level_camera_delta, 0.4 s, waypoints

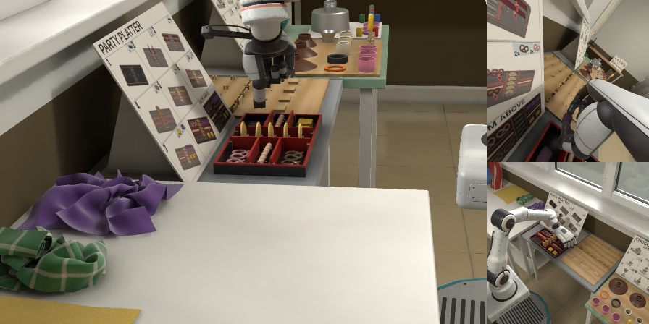R 19 493 1666, 2 99 11, 5 -11 99, 9, tips 25 44 155, 25 89 156, 9 62 98, -14 58 88, -30 57 79. Base. Camera 1266, -1 35 94, 100 4 0

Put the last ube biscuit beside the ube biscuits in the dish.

R496505467500527500498t500502499i500498500m500500500r499500500l501500500 B500500500
